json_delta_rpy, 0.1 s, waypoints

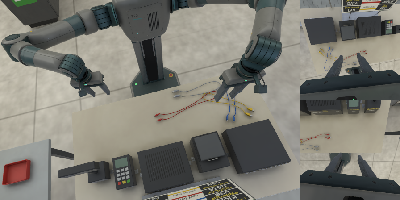R 492 -320 1236, -6 5 -100, -16 -99 -4, 64. L 703 205 1325, 3 -15 -99, 2 -99 15, 57. Base. Camera 952 -88 2010, -42 0 -91, 22 97 -10

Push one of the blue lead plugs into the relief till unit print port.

{"right": {"position": {"x": 1.0, "y": 25.4, "z": -19.1}, "rotation": {"roll": 4.3, "pitch": 8.0, "yaw": -19.1}, "grip": 0.31}, "left": {"position": {"x": -15.6, "y": 4.2, "z": -38.0}, "rotation": {"roll": -20.2, "pitch": -1.6, "yaw": 4.4}, "grip": 0.23}, "base": {"forward": 0.4, "left": -0.6, "turn_left": -0.1}}
